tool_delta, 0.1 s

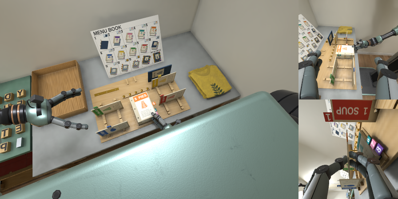R 25 694 247, -68 4 74, 7 100 1, 0, tips 0 -7 145, 12 7 146, -12 7 146. L -256 460 190, 80 50 32, 37 0 -93, 126, tips 0 75 145, 12 -74 147, -12 -74 147. Base. Camera 777, 0 90 44, 100 0 0

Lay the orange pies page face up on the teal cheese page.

R500504500500500501500t500527483i500479489m500480489 L500500500t500500500 B500500500
